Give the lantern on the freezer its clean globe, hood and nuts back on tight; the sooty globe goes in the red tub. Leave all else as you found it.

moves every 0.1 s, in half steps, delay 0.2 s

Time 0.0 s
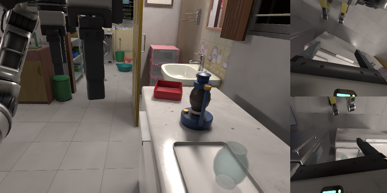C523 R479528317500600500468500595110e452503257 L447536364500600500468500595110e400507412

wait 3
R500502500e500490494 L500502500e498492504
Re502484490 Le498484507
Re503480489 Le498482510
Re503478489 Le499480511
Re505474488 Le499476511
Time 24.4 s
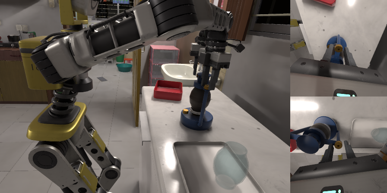C523 R558559402500600500520500402035e512501347 L563558441500600500597500474034e505497484

R500500500500622500500 L500500500500622500500
R499500501500622500500e489476512 L500500500500622500500
R499500501500622500500 L500502500500622500500
R501498501500622500500 L500500500499622499500
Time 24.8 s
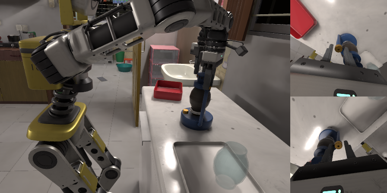C523 R559559402500600500436500423035e511497348 L563558441500600500540500408034e506500486

R500500500500622500500 L500500500500622500500
R500500500500618500500 L501500501500618500500
R500500500501598501500 L500502500500596500500
R500500500501566501465 L500500500500566500466
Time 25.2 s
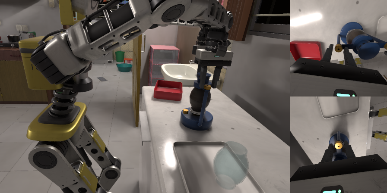C523 R558559402500600500400500502035e509493351 L563558441500600500453500412034e508503488

R500500500500514500500 L500500500500514500500
R500500500500462500500 L500500500500462500500e496490496
R500500500500418500500 L500500500500418500500
R500500500499390499500e508514491 L501498499500392500500
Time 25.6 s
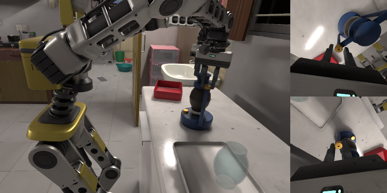C523 R558559402500600500410500544024e508491352 L563559441500600500421500439034e508505488

R500500500500380500500 L500500500500380500500
R500500500500378500500 L500500500500378500500
R500500500500378500500 L500500500500378500500
R500500500501378499500 L500500500500378500500
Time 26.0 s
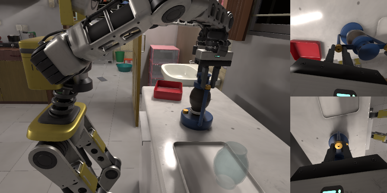C523 R558559402500600500403500478024e509494351 L563559441500600500477500403023e507502487

R500500500501378499500 L500500500500378500500e492478488
R500500500501378499500 L500500500500378500500
R500500500501378499500 L500500500500378500500
R500500500501378499500e505512493 L500500500500378500500
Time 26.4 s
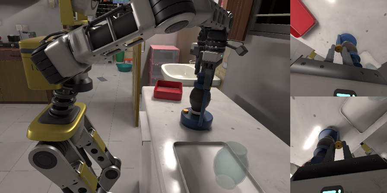C523 R558558402500600500457499410024e511499348 L563559441500600500561500421023e506499486

R500500500501378499500 L500500500500378500500
R500500500500382500500 L500500500500382500500
R500500500500402500500 L500500500500402500500
R500500500500434500510 L499500501500432500511
